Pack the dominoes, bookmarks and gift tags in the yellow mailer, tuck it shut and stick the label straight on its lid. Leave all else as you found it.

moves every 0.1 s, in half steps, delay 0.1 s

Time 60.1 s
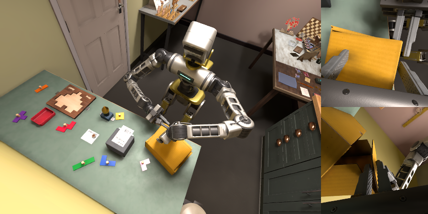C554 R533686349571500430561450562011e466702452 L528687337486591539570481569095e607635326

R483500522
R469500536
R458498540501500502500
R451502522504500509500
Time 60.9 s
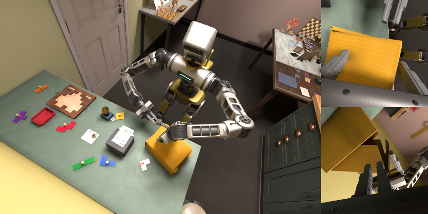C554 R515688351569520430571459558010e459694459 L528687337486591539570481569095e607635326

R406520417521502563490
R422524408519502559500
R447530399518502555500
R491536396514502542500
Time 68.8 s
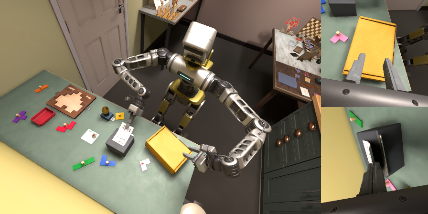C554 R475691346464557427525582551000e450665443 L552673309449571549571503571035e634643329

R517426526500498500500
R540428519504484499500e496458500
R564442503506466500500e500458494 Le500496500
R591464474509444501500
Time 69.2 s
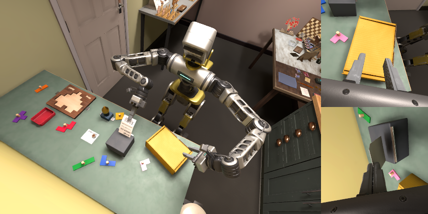C554 R480676350467558425523581553000e449658443 L552673309449571549571503571035e634644329

R610484452509430501500
R618498440506426500500
R619500437504424499500
R617504438499426498500
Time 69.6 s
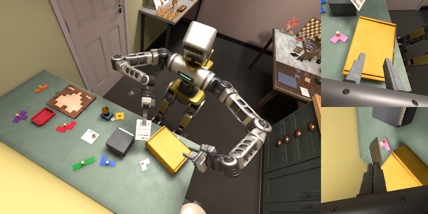C554 R502671342504563422495578563000e452654436 L552673309449571549571503571035e634643329

R612508440494430496500
R600512449492438497500
R585514460490448497500
R562514473492462497500
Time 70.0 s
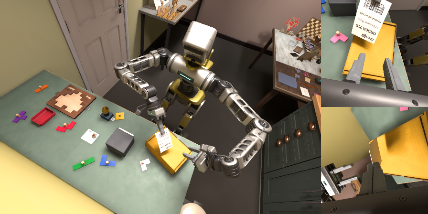C554 R525672329543561433466579551000e460657422 L552673308449571548571503571035e634643329

R540510482495474498500
R520504492
hold
hold
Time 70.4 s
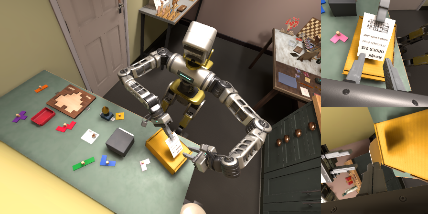C554 R535674325557558441458582539000e465661415 L552673308449571549571503571035e634643329

hold
hold
hold
R502516499500498500500
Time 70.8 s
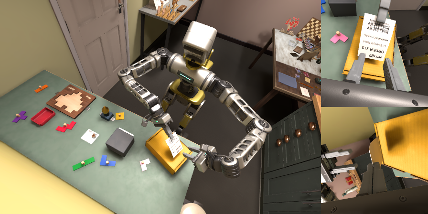C554 R535674325556558441458582539000e465661415 L552673309449571549571503571035e634643329

R502532499
R502538499
R501532502 L498502501
R494526507 L490512508493500494500
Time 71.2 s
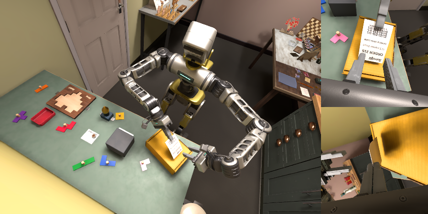C554 R536680325557558441458582539000e466664416 L552673309449571549571503571035e634643329

R487524512 L481526518487500488500
R483528516 L471540529479498480500
R483534516 L465552536474498474500
R484536515 L460560540470498469500e465474494
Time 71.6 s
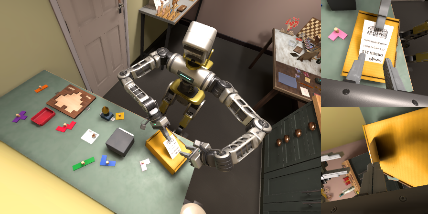C554 R533685327557558441458582539000e464668419 L549678312455579541570503571035e634642329

R487536510 L459560538470498469500
R492532507 L464552534474498474500
R495528504 L471546529478500478500
R496522501 L478540522486500486500
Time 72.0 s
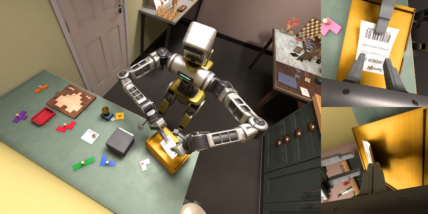C554 R531693329557558441458582539000e462672423 L540690320474594523570503571035e624637327

R498516501 L484534515
R500510500 L489532511
L490528508500500500500
L493516505
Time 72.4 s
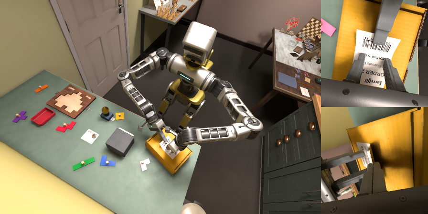C554 R530697330557558441458582539000e462674423 L536698324479596516570503571035e619638326

hold
hold
L500506500
R502496499499500498513 L500508500
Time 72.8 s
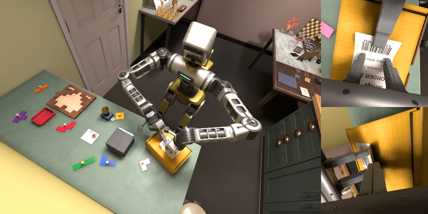C554 R530697330557558441457581539000e462674423 L536700325480597516570503571035e618638326

R503494497
R503490497
hold
R498498501
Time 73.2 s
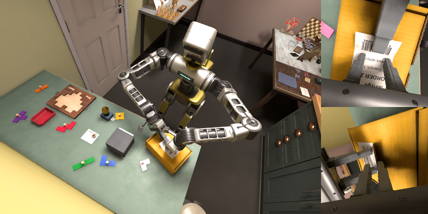C554 R531696329557557441458582539013e462674423 L536700325479597516570503571036e618638326

R497498503
R495498504
R495496504
R492492507
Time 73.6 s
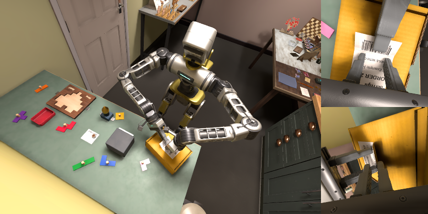C554 R530695330557557441458582539013e462673423 L536700325480597516570503571036e618638326

R481484516
R468472528
R458458540
R449450550 L498506501
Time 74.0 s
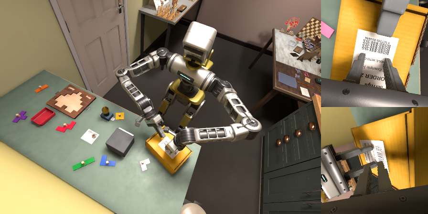C554 R525690335557557441458582539013e459672427 L536700325480597516570503571036e618638326

R443444557 L494494507
R441444558500500500540 L486482514
R451454550500500500540 L474476526
R467468535500498500535e483478539 L465484536
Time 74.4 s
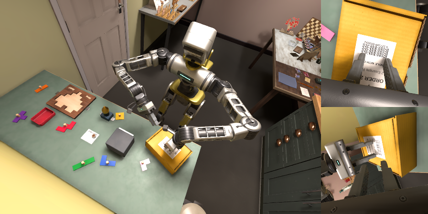C554 R513678347557557441458582539040e452667440 L534698327480597516570503571035e617637326

R483484516e492486518 L471504529
R495494504 L481520516
L491524506
L496518501
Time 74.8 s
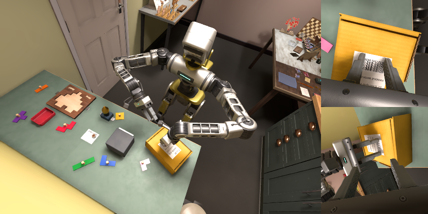C554 R510675350557557441458582538060e450664446 L528699332480597516570503571035e611637326

L500510500
hold
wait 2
L510494492
L520480481
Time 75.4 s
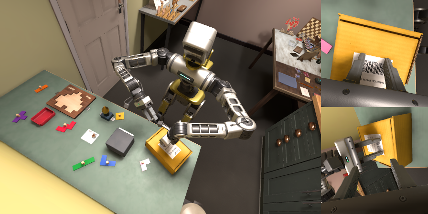C554 R510675350557557441458582538060e450664445 L528700332479597516570503571035e611637326

L542474460e538490504
L561484443
L559502444
L545520456
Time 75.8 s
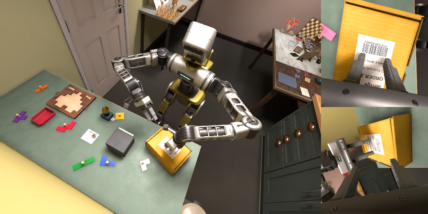C554 R510675350557557441458582538060e450664445 L536696324479597516570503571035e619637327

L525526475
L509522490
hold
L500508500
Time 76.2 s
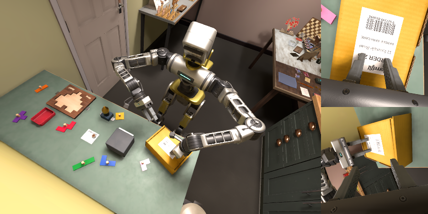C554 R510675350557557441458582538060e450664445 L542700318479596516570503571035e624639327

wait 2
L500496500
L502482499
L504460494
L509444490500500500534
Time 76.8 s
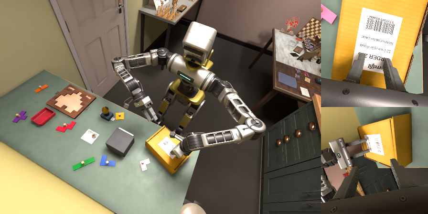C554 R510675350557557441458582538060e450664445 L543697318480597516570503571035e624639327

L514428486
L516418485e508468510
L514424486e504468509
L511442489
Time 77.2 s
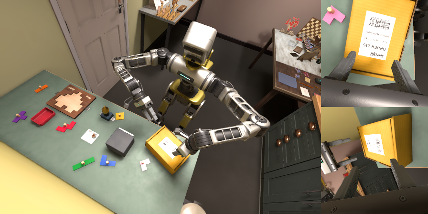C554 R510675350557557441458582538060e450664445 L546681315479596516570503571069e625634328

L507470495
hold
L500500500
hold
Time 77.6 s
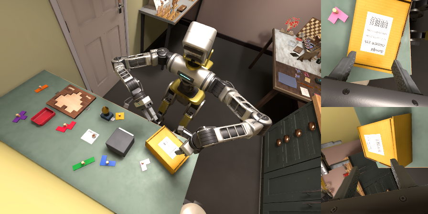C554 R510675350557557441458582538060e450664445 L547676314480597516570503571069e626631329

hold
hold
hold
hold
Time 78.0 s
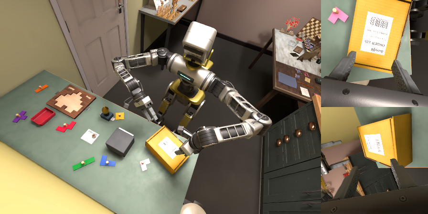C554 R510675350557557441458582538060e450664445 L547676314480597516570503571069e626631329

hold
hold
hold
hold
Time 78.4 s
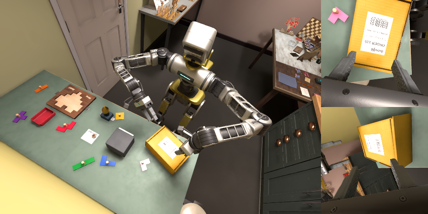C554 R510675350557557441458582538060e450664445 L547676314480597516570503571069e626631329

done
